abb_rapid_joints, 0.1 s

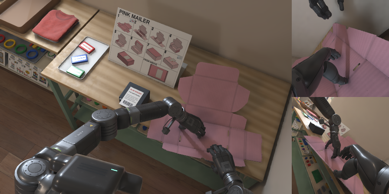R joints 2 21 7 112 63 -60 -42, 457 -209 850, 37 31 -87, 67 56 49, 52, tips 15 13 124, 21 81 125, 4 81 125, -12 81 122, -27 83 110. L joints 64 0 -76 40 91 -47 -66, 573 -76 756, 18 -1 -98, -4 100 -2, 82, tips 11 1 124, 19 -95 125, 4 -95 125, -12 -97 122, -27 -97 106. Torso joints 296. Base. Camera -14 -135 1924, 48 25 -84, 47 -88 1
T_ROB_R: MoveAbsJ [1.8,20.7,6.8,112.2,63.2,-59.6,-41.6], vmax, fine, tool0;
T_ROB_R: g_MoveTo 52.2;
T_ROB_R: Set_thumb [15.2,13.4,124.1];
T_ROB_R: Set_index [20.9,80.6,125.4];
T_ROB_R: Set_middle [4.0,80.5,125.3];
T_ROB_R: Set_ring [-12.4,81.3,121.7];
T_ROB_R: Set_little [-27.4,83.2,109.6];
T_ROB_L: MoveAbsJ [64.2,0.2,-76.3,40.0,91.3,-47.1,-66.3], vmax, fine, tool0;
T_ROB_L: g_MoveTo 81.5;
T_ROB_L: Set_thumb [11.4,1.5,124.0];
T_ROB_L: Set_index [19.1,-94.8,125.0];
T_ROB_L: Set_middle [4.1,-95.3,125.4];
T_ROB_L: Set_ring [-12.5,-96.8,121.8];
T_ROB_L: Set_little [-27.5,-97.0,106.0];
Set_torso [296.4];
Set_base [0.0,0.0,0.0];

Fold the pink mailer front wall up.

T_ROB_R: MoveAbsJ [0.7,20.0,7.9,111.6,63.7,-57.5,-43.1], vmax, fine, tool0;
T_ROB_R: g_MoveTo 45.8;
T_ROB_R: Set_thumb [15.2,17.4,124.1];
T_ROB_R: Set_index [20.9,76.6,125.4];
T_ROB_R: Set_middle [4.0,76.5,125.3];
T_ROB_R: Set_ring [-12.4,77.3,121.7];
T_ROB_R: Set_little [-27.4,81.2,109.6];
T_ROB_L: MoveAbsJ [63.4,0.0,-76.1,38.9,91.8,-47.1,-67.6], vmax, fine, tool0;
T_ROB_L: g_MoveTo 81.2;
T_ROB_L: Set_thumb [15.3,0.6,124.4];
T_ROB_L: Set_index [20.9,-94.7,125.3];
T_ROB_L: Set_middle [4.1,-95.5,125.4];
T_ROB_L: Set_ring [-12.5,-96.7,121.8];
T_ROB_L: Set_little [-27.3,-97.3,106.6];
Set_base [0.0,0.1,0.0];
